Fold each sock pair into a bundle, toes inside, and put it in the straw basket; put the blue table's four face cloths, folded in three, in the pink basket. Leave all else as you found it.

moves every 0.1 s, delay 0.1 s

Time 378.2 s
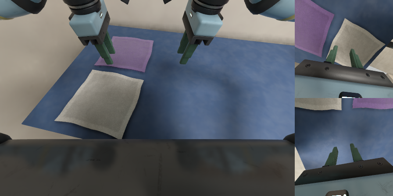C561 R532555321493600504500496600039e605521291 L473554321507600504500504400039e400519290 E500561

R477517514500503498500 L478517520500503501500
R478516513500503499500 L479516519500503501500
R479516512500503499500 L481516518500503501500
R478516513500503499500 L481516518500503501500
R478516513500503499500 L479516519501503501500
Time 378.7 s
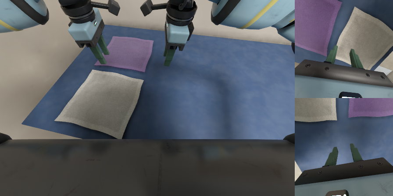C561 R520563328495600504506496600039e594523296 L463563331505600503495503400039e396525289 E500561

R478517513500502499500 L479516519501502501500
R478516513500502499500 L480516519500502501500
R479516513500503499500 L480516519500503501500e496505498
R479516513500503499500 L480516519501503502500e498503499
R479516513500503499500 L480515518501503502500
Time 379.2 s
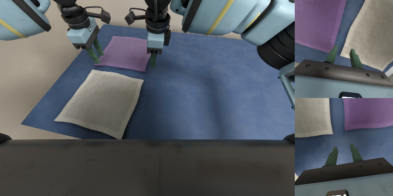C561 R509572335498600503511497599039e580526300 L451572341503600503489503401039e393528287 E500561

R478515513501503499500 L481515519500503501500
R478517513500503499500 L480518519500502501500
R478516513500502499500 L480516519501502501500
R480515512500502499500 L481515517500503501500
R488509507 L488509511500502501500
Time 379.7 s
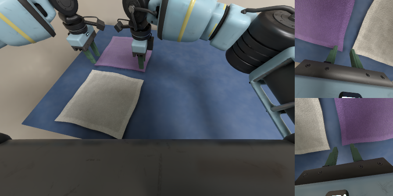C561 R497581342500600503515497599039e565531301 L441581351501600503485503401039e393533288 E500561

R496503503501501500500
hold
hold
R500506500 L501507501
R499513499 L502514502
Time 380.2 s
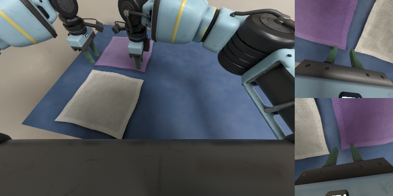C561 R495583343501600504517496599039e560532301 L439582353500600503483503401039e394534288 E500561

R499515499 L503515502
R500513500 L502512502
R500511500 L501511501
R500510500 L500511500
R500508500 L500509500
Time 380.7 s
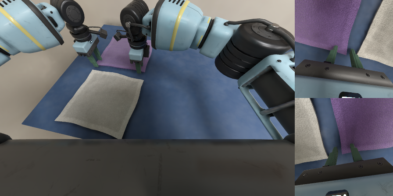C561 R495590343501600504517496599039e560535301 L440590354500600503483503401039e395537289 E500561

R500507500 L500506500
L500503500
hold
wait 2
R500502500499500500495 L500502500500500500495
R500502501 L500502501
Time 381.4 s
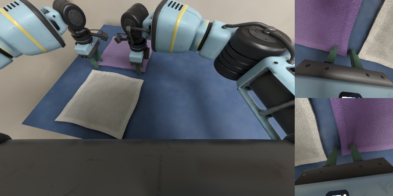C561 R495592343501600504517496599039e560536302 L440591354500600504483504401039e395538289 E500561

R500502503499500500490 L501502502499500500492
R501502503 L501502503
R501502503500500500492 L501502503500500500491
R501502504 L500502504e503497503
R500502503500500500496 L500502503499500500497
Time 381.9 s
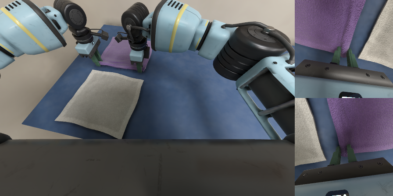C561 R495591345501600504516496599020e560536301 L440591356501600504483504401019e396538289 E500561

R501502504 L500502503
R501502504499500500494 L500502504500500500493
R501502504 L500502504
R500503503500500500497 L500503503500500500497
R500503504 L500503503
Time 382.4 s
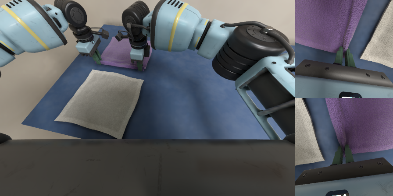C561 R495591346501600503516496599006e559536301 L440591357501600504483504401005e397537290 E500561

R501503504 L500502504
R501503504 L500502504
R501502504 L500502504
L500502503499499501490
hold
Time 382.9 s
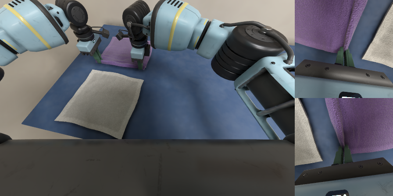C561 R496591348500600504516496599006e558536301 L441591359501600504483504401004e398537291 E500561

L499503500500500500500
hold
hold
hold
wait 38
R500492503501501501500 L500492502501501499500
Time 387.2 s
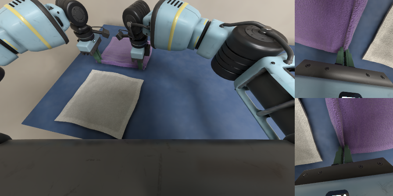C561 R496591348500600504516496599006e558536301 L441591359501600504483504401004e399537291 E500561

R500481505503502501500 L500481505502502498500
R501474505504502502500 L500473505503502497500
R501473504504502502500 L501473504503501497500
R502473504504501502500 L501473503503501497500
R502474504504500501500 L501474503503500497500
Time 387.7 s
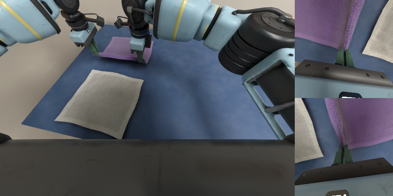C561 R496580350498600510520491598005e560531301 L441580361505600508481509402004e398534291 E500561

R502474503503499501500 L502474503503500497500e498487498
R502474503503499502500 L502474502503500497500
R503474503503500502500 L502474502503499497500
R503475503503500502500 L503475502503499497500
R503474502503499502500 L503474502503500497500
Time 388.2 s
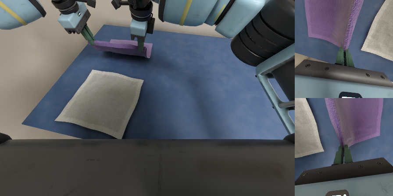C561 R497566352495599516519486597005e563524301 L442566362511599513482515403004e397528290 E500561

R503474502503499501500 L503474501502499497500
R504473501503499501500 L503474500502499498500
R505474501503499502500 L504473500502499498500
R506474501503499502500 L505473499502498498500e502485498
R506474501502498501500 L505473498502498498500
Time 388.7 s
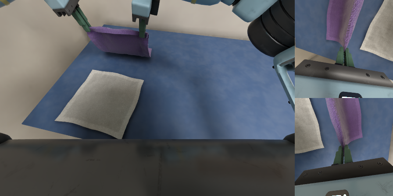C561 R499552352491597521518481596005e566518300 L444552362515597517484519403004e398523290 E500561

R506473500502498501500 L505474497502499497500
R507474500502499502500 L506475497502499497500
R508475501503499502500 L507475497502498498500
R509477501503498502500 L508476497502498498500
R510477499 L509478496501498498500
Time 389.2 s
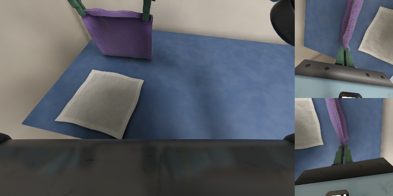C561 R503538353487596525516477596005e569511298 L447538361519596520488523403004e399517289 E500561

R511478499501498501500 L510478495501498498500
R514479498501497501500 L512479493501498498500
R516480496500497502500 L515479492500498498500
R518480495500497502500 L517480490500498498500
R519481494500498502500 L518482489500497498500e506487499
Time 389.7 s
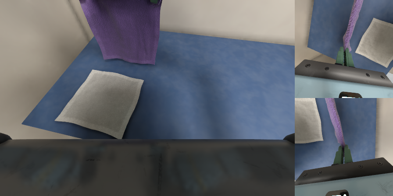C561 R510526351483595526512476596005e575507296 L454526357522595522492524403004e402512289 E500561

R519483494500498502500 L518484489
R520486494500497501500 L519486489500498499500
R521489493499497501500 L520489488499498498500
R521491492499498501500 L519491488499497498500
R521492492499498501500e520497493 L520492487499497499500
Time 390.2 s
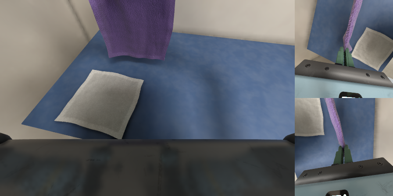C561 R521518348479595524508477597005e584505294 L465519351524595522497523403004e406506289 E500561

R521493491498497500500 L521493486498498500500
R523495490498497500500 L522494485498498499500
R522497491498497501500 L520496486498498499500
R514498494 L512498492
L504500497500499500500
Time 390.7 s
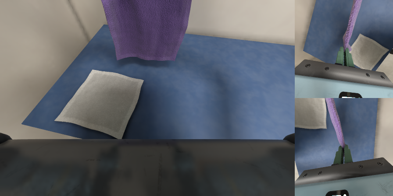C561 R532516343476595521504479598005e594505290 L476515343524595520501521402004e410504290 E500561

hold
hold
hold
hold
hold
